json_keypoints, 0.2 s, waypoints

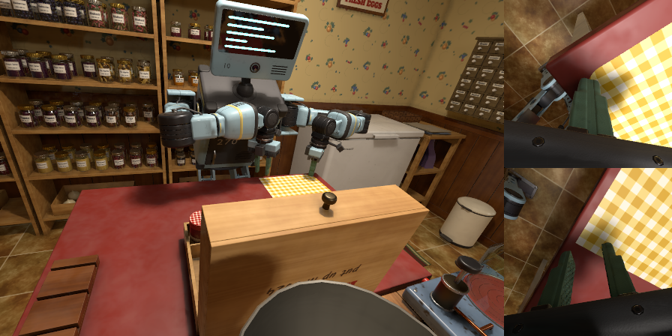R 350 29 43, 3 7 -100, 71 70 7, 31. L 351 259 13, 3 -4 -100, 71 -70 5, 0. Base. Camera 1107 -329 468, -82 34 -45, 33 94 11
{"right": {"points": [346.9, 21.4, 162.8, 332.2, 11.3, 41.4, 368.4, 47.3, 44.8]}, "left": {"points": [347.5, 263.4, 132.8, 358.5, 251.9, 13.5, 344.3, 266.0, 12.5]}, "base": [0.0, 0.0, 0.000]}

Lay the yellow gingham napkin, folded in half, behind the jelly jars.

{"right": {"points": [347.2, 21.8, 162.7, 332.5, 11.7, 41.3, 368.6, 47.6, 44.7]}, "left": {"points": [349.7, 262.1, 138.4, 360.2, 250.8, 18.9, 345.7, 265.1, 18.0]}, "base": [0.1, -0.2, 0.000]}
